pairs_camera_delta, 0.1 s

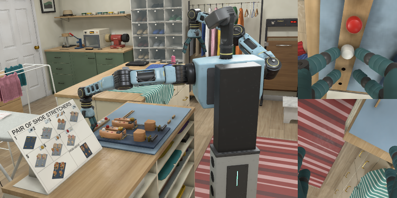R 287 -309 1901, 4 95 32, -100 7 -7, 112, tips 19 -66 131, 19 66 131, -19 66 131, -19 -66 131. L -351 179 1732, 2 98 18, 97 2 -23, 18, tips 18 17 131, 19 -17 131, -19 -17 131, -19 16 131. Base. Camera 1605, -5 -95 -31

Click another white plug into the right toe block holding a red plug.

R: position x=+0 y=+0 z=+0 index index_x=+0 index_y=+0 index_z=+0 middle middle_x=+0 middle_y=+0 middle_z=+0 ring ring_x=+0 ring_y=+0 ring_z=+0 | L: position x=+0 y=+0 z=+0 grip=-17 thumb thumb_x=+0 thumb_y=-5 thumb_z=+0 index index_x=+0 index_y=+5 index_z=+0 middle middle_x=+0 middle_y=+5 middle_z=+0 ring ring_x=+0 ring_y=-3 ring_z=+0 | base forward=+0 left=+0 turn_left=+0.0
